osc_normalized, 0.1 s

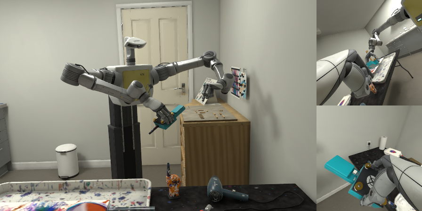R 591 -102 1090, 0 50 -86, 100 0 0, 86, tips 11 1 134, 26 104 137, 7 103 136, -10 104 132. L 562 223 1150, 0 -57 -82, 0 82 -57, 0, tips 23 -48 87, 19 -51 134, 7 -47 80, -11 -43 71. Base. Camera 1769 -961 1437, -81 56 -18, 57 82 -4

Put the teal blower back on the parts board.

[-0.001, -0.002, 0.000, 0.000, 0.000, 0.000, -0.38, 0.000, 0.000, 0.000, 0.000, 0.000, 0.000, 0.000, 0.000, 0.000, 0.000, 0.000, 0.000, -0.001, -0.002, 0.001, 0.000, 0.000, 0.000, 1.00, 0.000, 0.000, 0.000, 0.000, 0.000, 0.000, 0.000, 0.000, 0.000, 0.000, 0.000, 0.000, -0.019, 0.015, 0.012]
